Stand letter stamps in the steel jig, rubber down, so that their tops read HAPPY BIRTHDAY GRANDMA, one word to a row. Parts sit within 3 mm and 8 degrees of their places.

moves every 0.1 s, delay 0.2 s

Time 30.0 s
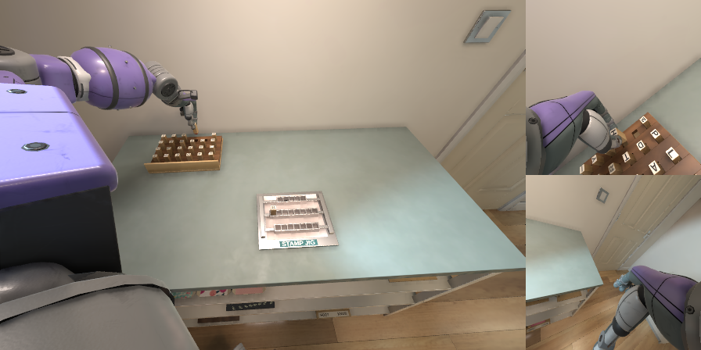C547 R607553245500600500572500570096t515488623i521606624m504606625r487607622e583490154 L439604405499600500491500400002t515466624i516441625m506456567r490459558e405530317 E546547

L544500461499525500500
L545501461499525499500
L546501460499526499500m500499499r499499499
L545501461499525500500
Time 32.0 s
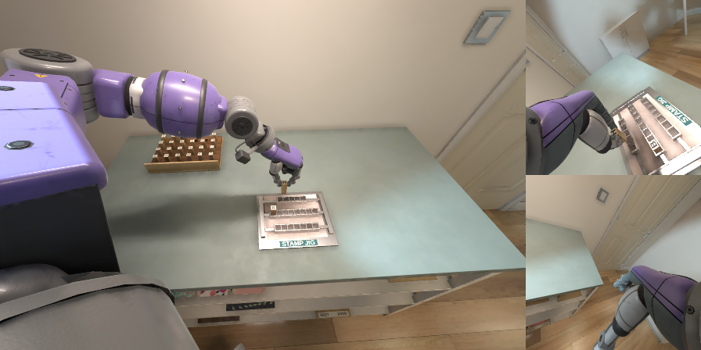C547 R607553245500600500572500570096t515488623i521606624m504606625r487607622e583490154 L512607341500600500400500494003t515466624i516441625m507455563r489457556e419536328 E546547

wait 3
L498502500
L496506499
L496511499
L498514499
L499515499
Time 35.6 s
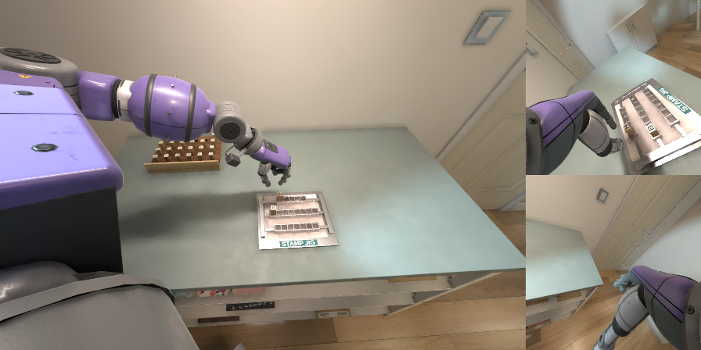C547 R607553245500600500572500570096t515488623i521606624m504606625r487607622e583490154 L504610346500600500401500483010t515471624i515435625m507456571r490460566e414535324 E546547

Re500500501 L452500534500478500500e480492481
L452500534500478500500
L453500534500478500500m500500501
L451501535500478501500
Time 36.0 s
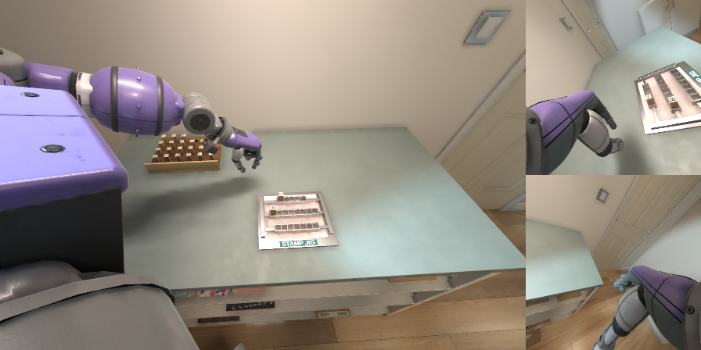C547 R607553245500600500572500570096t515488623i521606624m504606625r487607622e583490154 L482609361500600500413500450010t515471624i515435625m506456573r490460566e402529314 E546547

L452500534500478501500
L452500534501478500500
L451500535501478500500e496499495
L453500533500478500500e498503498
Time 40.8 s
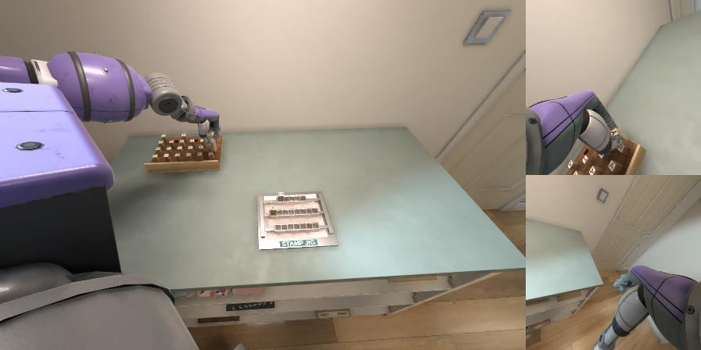C547 R606553245500600500572500570096t515488623i521606624m504606625r487607622e583490154 L463603378500600501445500416003t516466624i516442625m506455563r490457555e399528310 E546547

L555501464499520500500
L554501465500520499500
L554500465500520499500
L555500464499520500500
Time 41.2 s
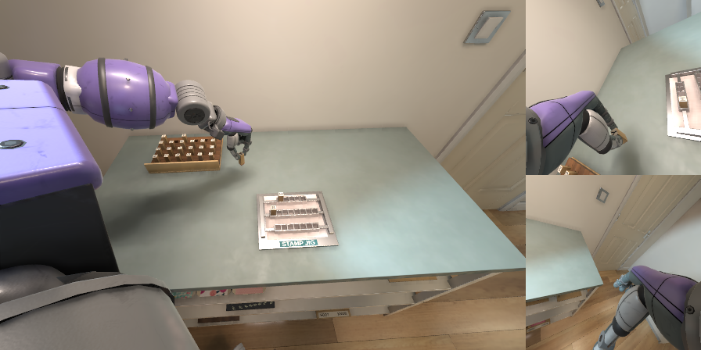C547 R607553245500600500572500570096t515488623i521606624m504606625r487607622e583490154 L487604363499600500423500436003t516466624i516442625m506455562r490457555e406530318 E546547

L555501464499520500500
L554502465500520500500
L554503466500520499500e540512523
L549506468500518499500
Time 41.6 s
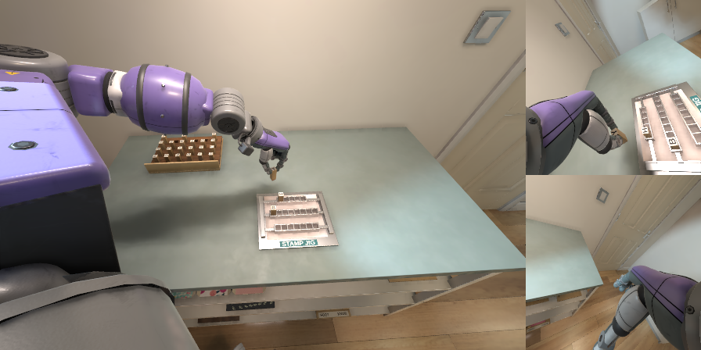C547 R607553245500600500572500570096t515488623i521606624m504606625r487607622e583490154 L511604347499600500407499463003t516466624i516442625m506455562r490457555e420536328 E546547

L545506471500516500500
L532506479500511500500
L522505485500508499500
L512503492500505499500
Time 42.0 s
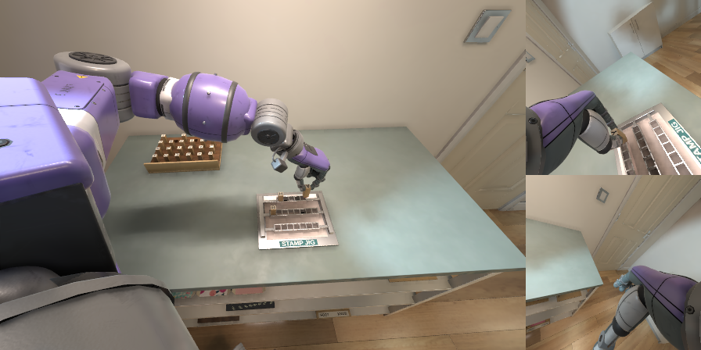C547 R606553245500600500572500570096t515488623i521606624m504606625r487607622e582490154 L531606334499600500401499488003t516466624i516442625m506455562r490457555e436540335 E546547

L505501497
L502501499
L500500500499500500500
L500500500
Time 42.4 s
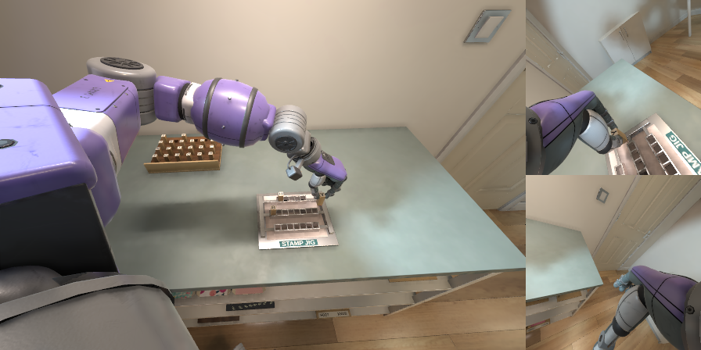C547 R606553245500600500572500570096t515488623i521606624m504606625r487607622e583490154 L536607331500600500400500494003t516466624i516442625m506455562r490457555e439541336 E546547

hold
hold
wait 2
L498502501
L496505501
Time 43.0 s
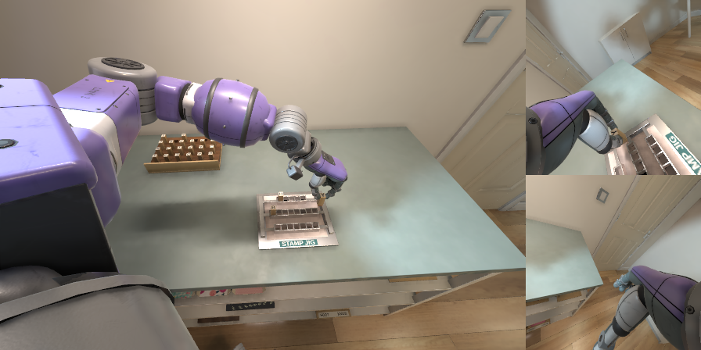C547 R606553245500600500572500570096t515488623i521606624m504606625r487607622e583490154 L536607331500600500400500494003t516466624i516442625m506455562r490457555e440541336 E546547

L497511501
L498515500
L499515500
L499514500
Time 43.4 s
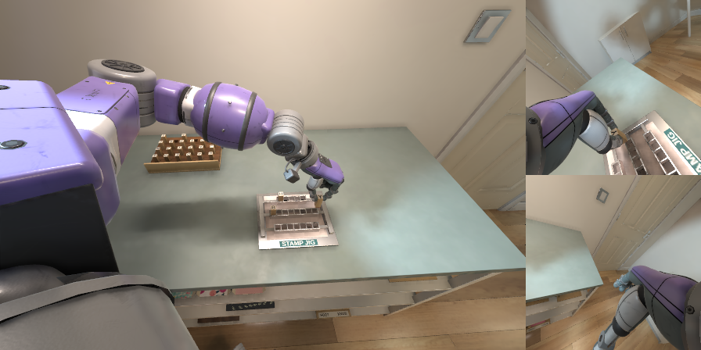C547 R606553245500600500572500570096t515488623i521606624m504606625r487607622e583490154 L535611331500600500400500494003t516466624i516442625m506455562r490457555e439543335 E546547

L500512500
L500510500
L500509500
L500509500
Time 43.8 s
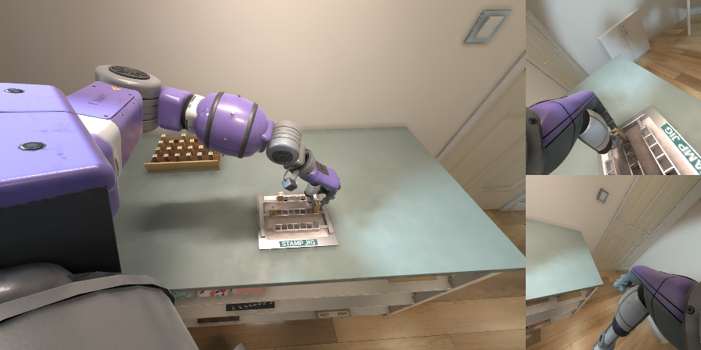C547 R606553245500600500572500570096t515488623i521606624m504606625r487607622e583490154 L535617331500600500400500494003t516466624i516442625m506455562r490457555e440545335 E546547

L500507500
L500504500
L500502500
hold
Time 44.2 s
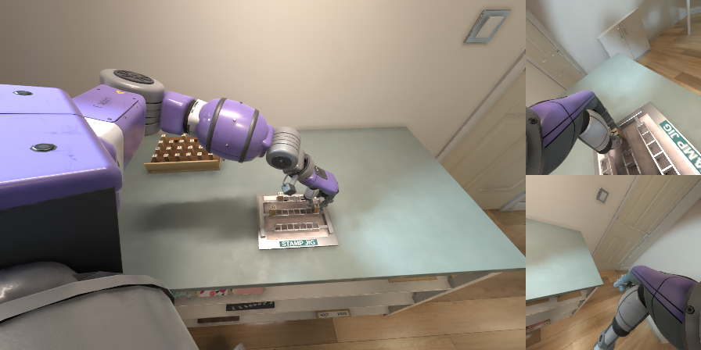C547 R606553245500600500572500570096t515488623i521606624m504606625r487607622e583490154 L535619331500600500400500494003t516466624i516442625m506455562r490457555e440546335 E546547

hold
Lt500496499i501504499
Lt500499500i500500501
Lt500501500i500499500
Lt500502500i500499500
Lt500503500i499498499
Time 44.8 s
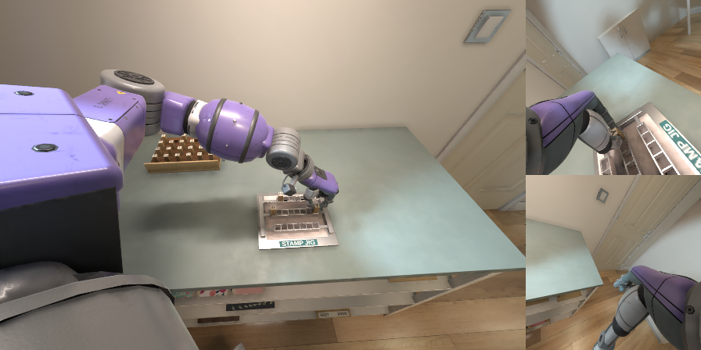C547 R606553245500600500572500570096t515488623i521606624m504606625r487607622e583490154 L535620331500600500400500494004t516467624i516440626m506455562r490457555e440546335 E546547

Lt500503500i499497500
Li499496500m500500501r500500501
Lm500500502r500502505
Lm500501507r500503506
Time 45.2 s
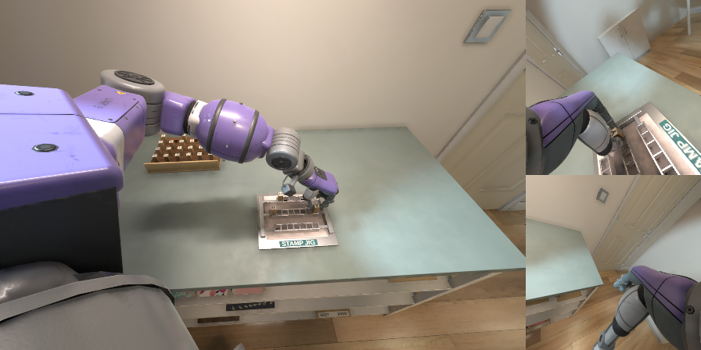C547 R606553245500600500572500570096t515488623i521606624m504606625r487607622e583490154 L535620331500600500400500494009t516470624i515437626m506455562r490457555e440547335 E546547

Lm500501505r500503507
L500493500m500501507r500501506e501494501
L500482500t499500500m500499504
L496477503
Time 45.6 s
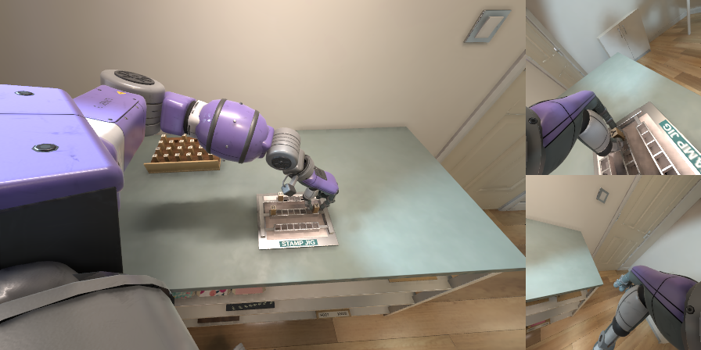C547 R606553245500600500572500570096t515488623i521606624m504606625r487607622e583490154 L535619331500600500400500494010t516471624i515435626m506456569r490460563e440546335 E546547

L487480507m500500502r500500501
L477485513m500500502
L466491519
L458494525m500500502
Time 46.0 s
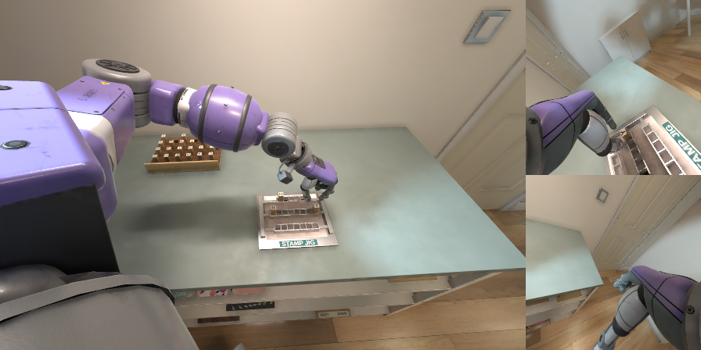C547 R607553245500600500572500570096t515488623i521606624m504606625r487607622e583490154 L530610334500600500400500494010t515471624i515435626m506456572r490460566e434541334 E546547

L453497528
L450499529m500501501
L449500530
L450500529
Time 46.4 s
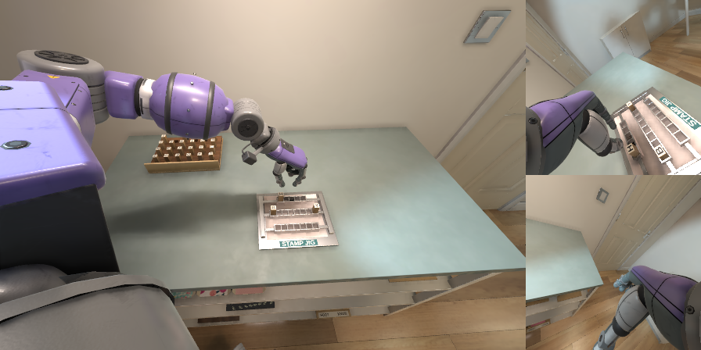C547 R607553245500600500572500570096t515488623i521606624m504606625r487607622e583490154 L510609346500600500400500493010t515471624i515435626m507456574r490460566e418536327 E546547

L450500529
L450501529
L451501529
L450500529
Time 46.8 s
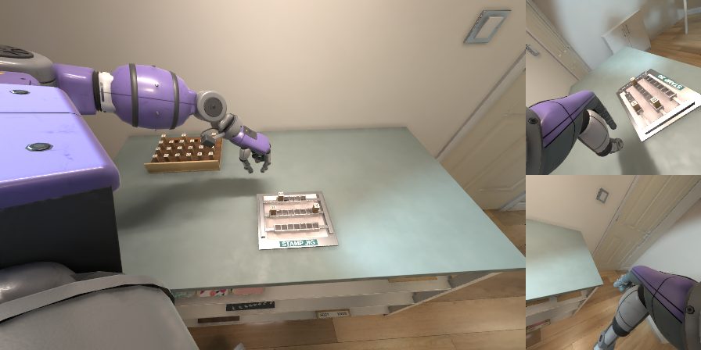C547 R607553245500600500572500570096t515488623i521606624m504606625r487607622e583490154 L487609359501600500400501493009t515471624i515435626m507457574r490460566e408532320 E546547

L449500529
L449502529
L451505529
L452508528
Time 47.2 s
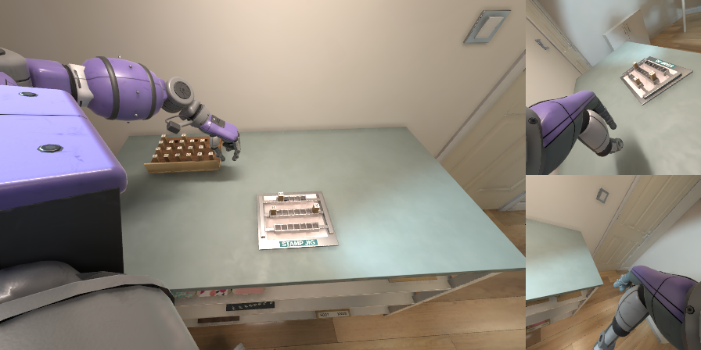C547 R607553245500600500572500570096t515488623i521606624m504606625r487607622e583490154 L466609371501600499400501494009t515471624i515435626m507457574r490460566e405530317 E546547

L456511525
L463511521501499501500
L475509515
L484506510
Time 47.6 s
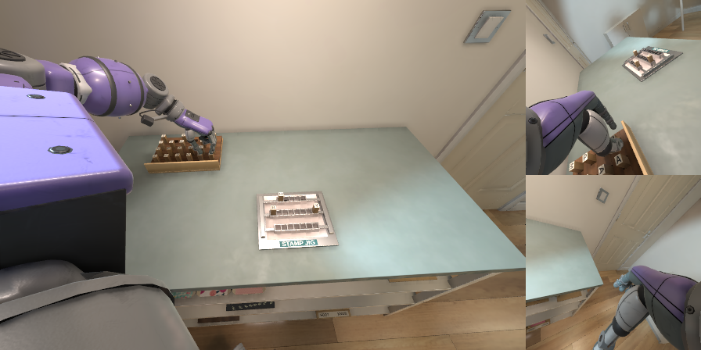C547 R607553245500600500572500570096t515488623i521606624m504606625r487607622e583490154 L447613382501600500400501493009t515471624i515435626m507457574r490460566e409533320 E546547

L492504505
hold
L499501501
hold
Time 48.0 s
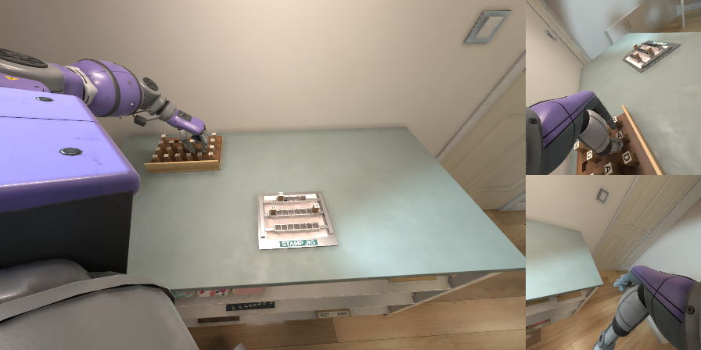C547 R607553245500600500572500570096t515488623i521606624m504606625r487607622e583490154 L442615384500600500400500493009t515471624i515435626m507457574r490460566e411534322 E546547

L500500500
hold
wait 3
L501506499
L502511499
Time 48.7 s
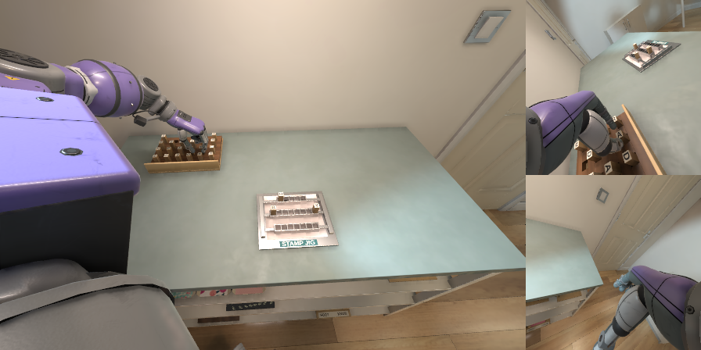C547 R607553245500600500572500570096t515488623i521606624m504606625r487607622e583490154 L442615385500600500400500493009t515471624i515435626m507457574r490460566e411534322 E546547

L502512499
L501509500t500497500i500505500
L501505500t500495500i501507500
hold
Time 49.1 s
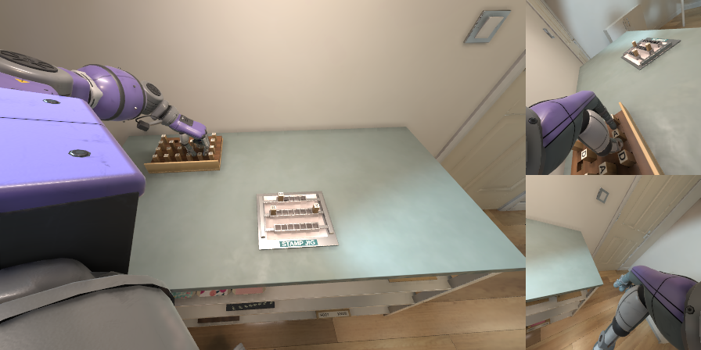C547 R607553245500600500572500570096t515488623i521606624m504606625r487607622e583490154 L443619384500600500400500493008t515470624i515436626m507457574r490460566e412536323 E546547

Lt500499500
Lt501496499i501506498m500500499r500500499
Lt501492497i501510496m500500497r500500497
L500499500t501491497
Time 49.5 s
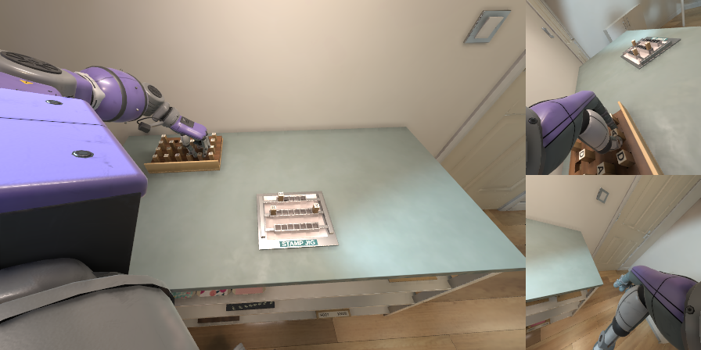C547 R607553245500600500572500570096t515488623i521606624m504606625r487607622e583490154 L443620384500600500400500493003t515468625i516441626m507457574r490460566e412536323 E546547

L500492500t501490497m500500497r500500497
L500484500i501508498m500500497r500500497
L500475500m500500497
L501470499m500500497r500500497
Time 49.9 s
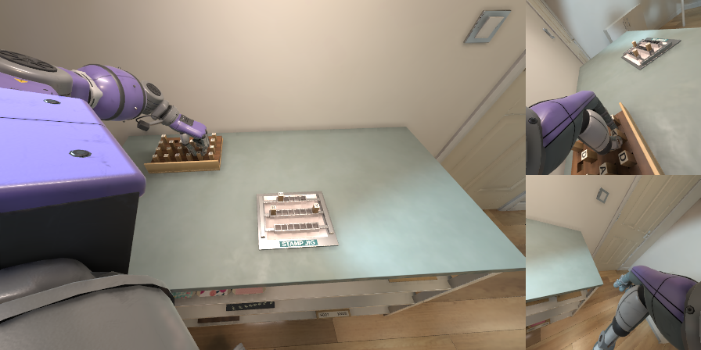C547 R607553245500600500572500570096t515488623i521606624m504606625r487607622e583490154 L443616384500600500400500493002t515467624i516442625m507456570r490460562e411535322 E546547

L509474495499495500500
L518482490499489500500m500500497r500499497
L529488483500482500500
L536493478500477500500
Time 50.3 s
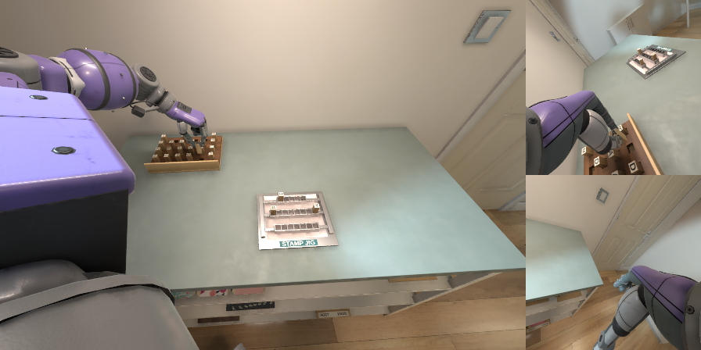C547 R607553245500600500572500570096t515488623i521606624m504606625r487607622e583490154 L446606382500600500401500485002t515467624i516442626m507456567r490460559e405530317 E546547

L535496479500477499500t501491498m500500497r500499499
L532498481500480499500
L530499483500482500500
L529500484500483500500t501492498m500499499r500499499
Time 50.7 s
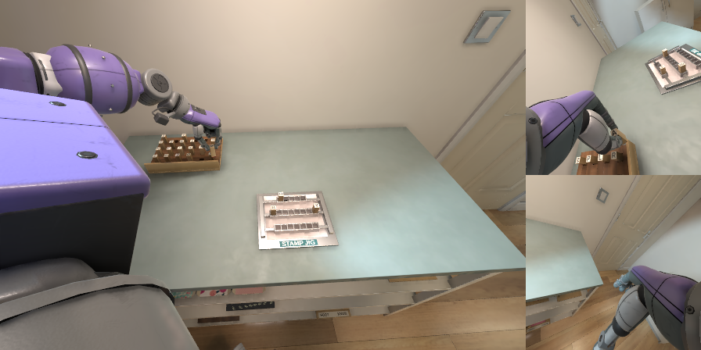C547 R607553245500600500572500570096t515488623i521606624m504606625r487607622e583490154 L461603374499600500411499454002t515466624i516442626m507456564r490458557e400523311 E546547

L527500484500483499500
L527500483499483499500t500493498i501508497e502503503
L526500485499484499500i501507498m500500501r500500501e503512505
L529500484500481500500e506517509
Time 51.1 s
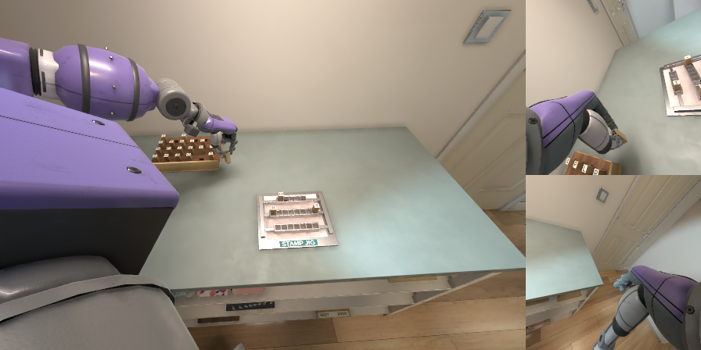C547 R607553245500600500572500570096t515488623i521606624m504606625r487607622e583490154 L473604366499600499425499434003t515467624i516442626m507455563r490457556e401521312 E546547

L538501479500476500500t501492498i501508498e514522517
L547500475501471500500
L549502473501469500500t501493498
L550502472501468500500t501495499i501506498
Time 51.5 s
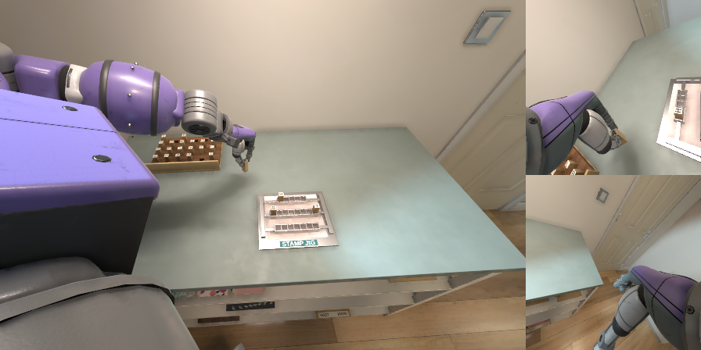C547 R606553245500600500572500570096t515488623i521606624m504606625r487607622e583490154 L489604357499600499451499413003t515466624i516442626m507455564r490458557e408530319 E546547

L547505473500470500500t501496499i501505498m500500501r500500501
L541507477500474500500t501497499i501504498m500501503r500501502e565535524
L529507483500481500500t501496499r500501503
L519505488500487501500t501493498i501507498
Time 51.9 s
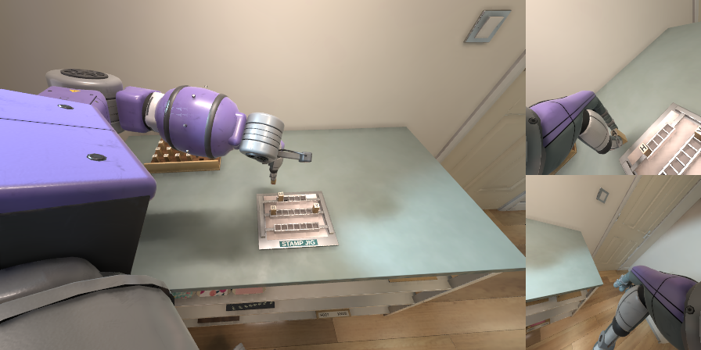C547 R606553245500600500572500570096t515488623i521606624m504606625r487607622e582490154 L509605346501600500493500400003t515467624i516442626m507456565r490458558e432547332 E546547

L510503494500493501500t501491498i501509498m499500500r500499500
L504502498500497500500t501490497m500499498r500499498
L501501499i501509497
Lt501493498i501508497m500499498r500500498
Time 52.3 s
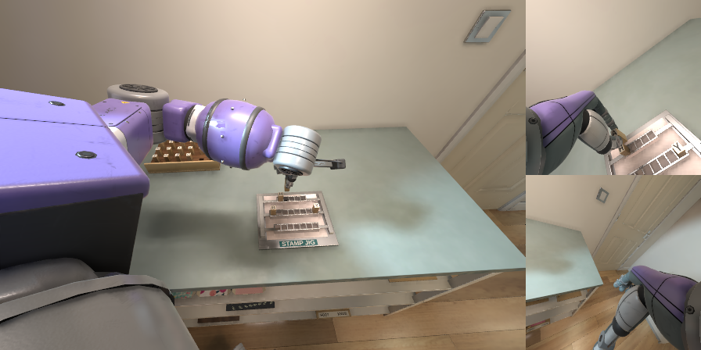C547 R606553245500600500572500570096t515488623i521606624m504606625r487607622e583490154 L515607343500600500506500400002t515467624i516442626m506456566r490458559e443551334 E546547

Li501507498
Li501507498
Lt501491497i502508497
Lt501492498
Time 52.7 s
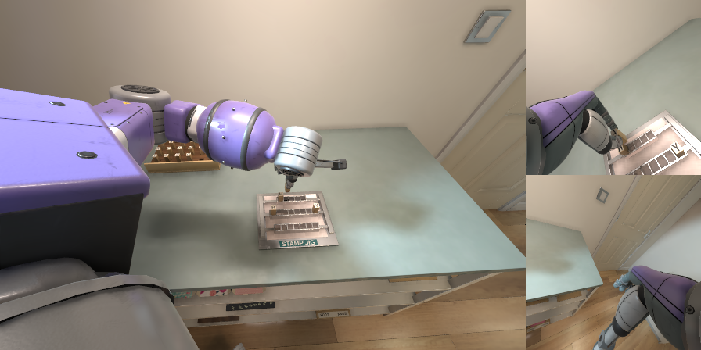C547 R606553245500600500572500570096t515488623i521606624m504606625r487607622e583490154 L515607343500600500506500400003t515467624i516442626m506455564r490458557e443552334 E546547

Li501508497
Lt501492498m500500499
Li501509497r500499499
hold
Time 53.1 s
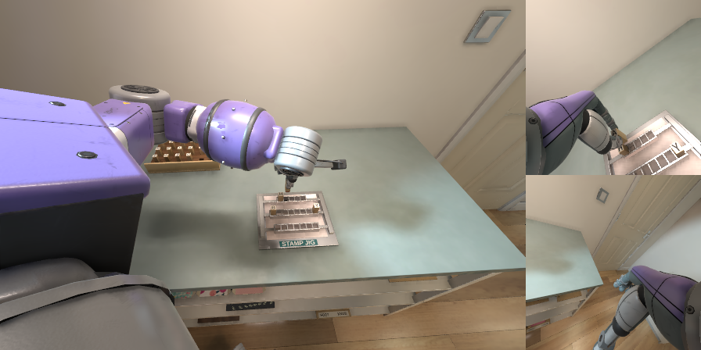C547 R606553245500600500572500570096t515488623i521606624m504606625r487607622e583490154 L515607343500600500506500400003t515467624i516442625m506455564r490458557e443552334 E546547

L500501500
L500503498500498500500
L499506497
L499512498
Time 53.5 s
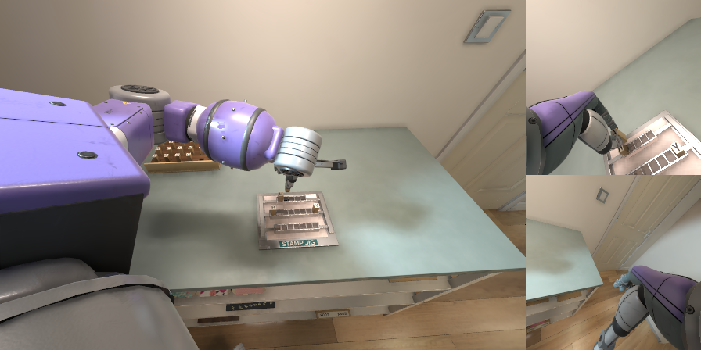C547 R606553245500600500572500570096t515488623i521606624m504606625r487607622e583490154 L515607342500600500507500400003t515467624i516442625m506455564r490457556e443552334 E546547

L499516499
L500516499
L500514500
L500512500
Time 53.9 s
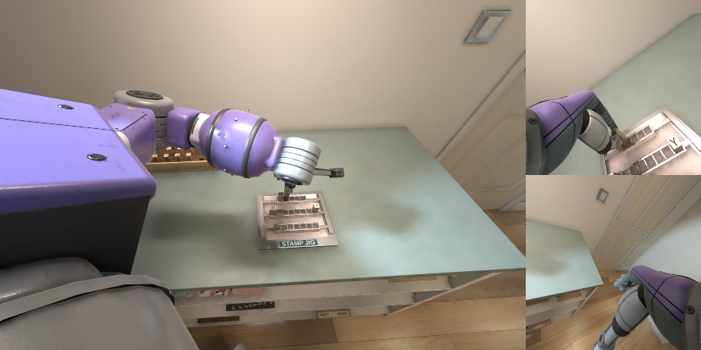C547 R606553245500600500572500570096t515488623i521606624m504606625r487607622e583490154 L514613342500600500508500400003t515467624i516442625m506455564r490457556e443555334 E546547

L500511500
L500509500
L500508500
L500506500
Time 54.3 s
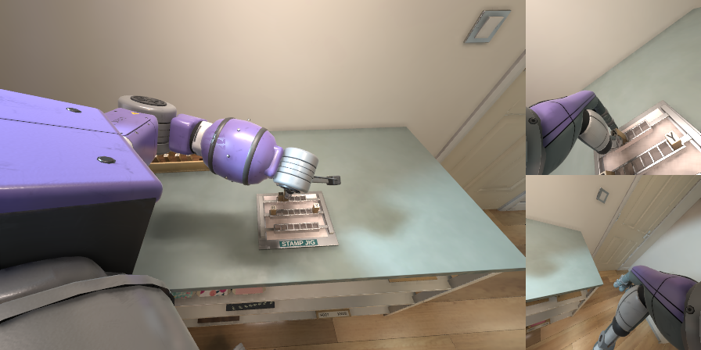C547 R606553245500600500572500570096t515488623i521606624m504606625r487607622e583490154 L515618342500600500508500400003t515467624i516442625m506455564r490457556e444557333 E546547

L500504500
hold
hold
Li501507498m500500499
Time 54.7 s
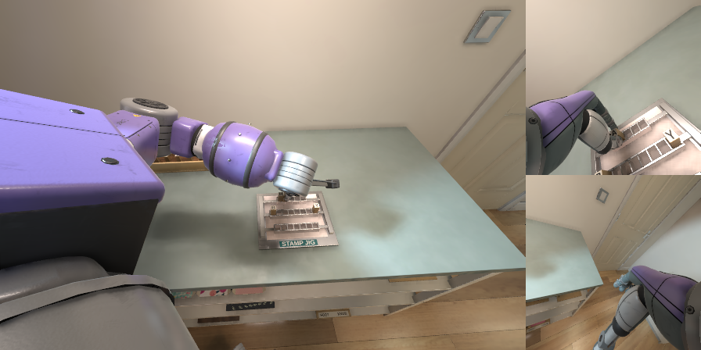C547 R606553245500600500572500570096t515488623i521606624m504606625r487607622e583490154 L515620342500600500507500400003t515467624i516442625m506455563r490457556e444557333 E546547

Lt500496499i500503499
Lt500501500i500499500m500500501
Lm500500501
Lt500502500i500498500
Lt500502500i500498500
Lt500504500i499496500
Lt500503500i499496500m500501501r500501501
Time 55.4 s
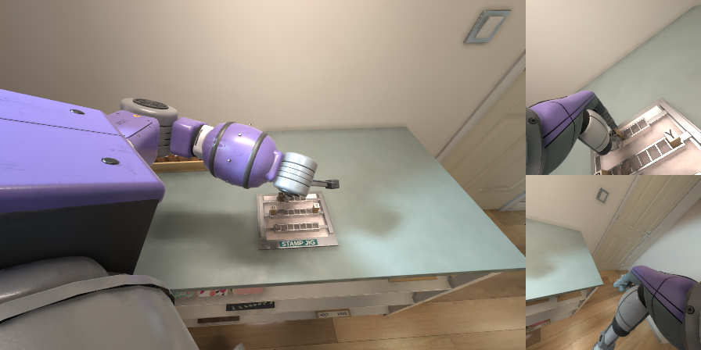C547 R606553245500600500572500570096t515488623i521606624m504606625r487607622e583490154 L515620342500600500508500400006t515469624i516440625m507455564r490457556e444557333 E546547

Lt500501500m500501505r500502505
Lm500500504r500503507
Li500499500m500500505r500502507
L500492500m500499504r500501505
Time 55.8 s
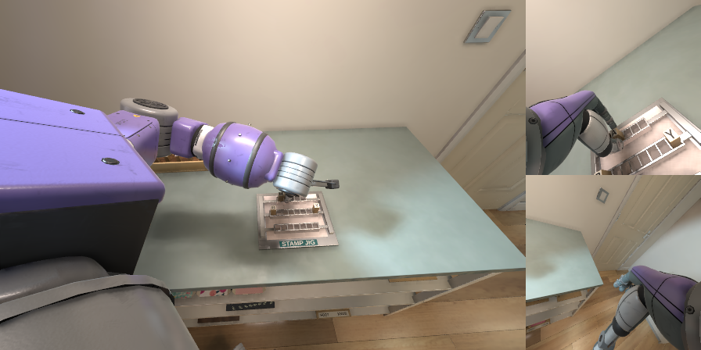C547 R606553245500600500572500570096t515488623i521606624m504606625r487607622e583490154 L515620342500600500508500400010t515471624i515436626m507456568r490459560e444557333 E546547

L500480500
L494476506498498497500m500500502
L485480514496496491500m500500502r500500501e471477499
L475487523496492489500
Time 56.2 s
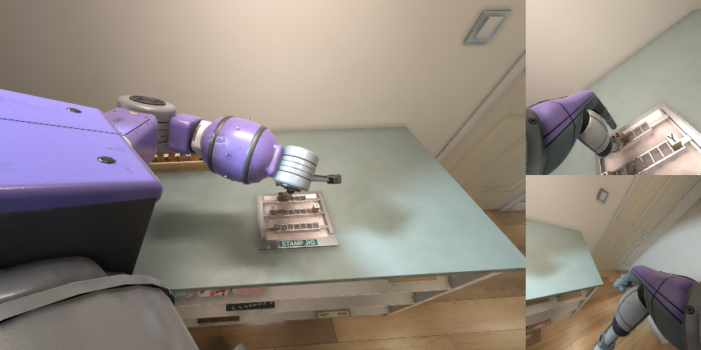C547 R606553245500600500572500570096t515488623i521606624m504606625r487607622e582490154 L514613343502600499509499400011t515471624i515435626m507455571r490460565e441554333 E546547

L467491531495485489500
L460495538495478492500m499501501
L456498543496472495500
L455499543497470497500m500501501
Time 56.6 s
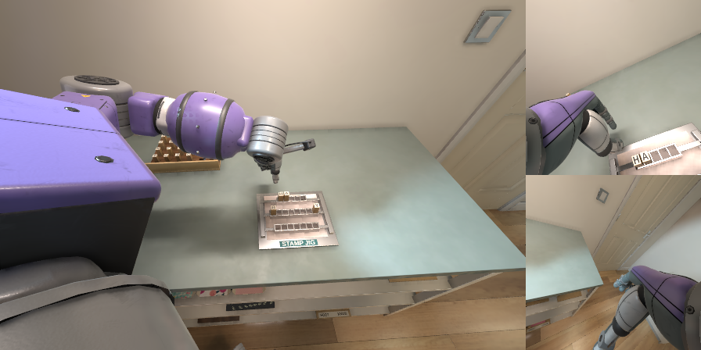C547 R606553245500600500572500570096t515488623i521606624m504606625r487607622e583490154 L501609355518598495529490405010t515471624i515435626m506456573r490460566e425544330 E546547

L455500543498469498500
L454500544498468499500
L455500543498468499500
L455502543498467500500
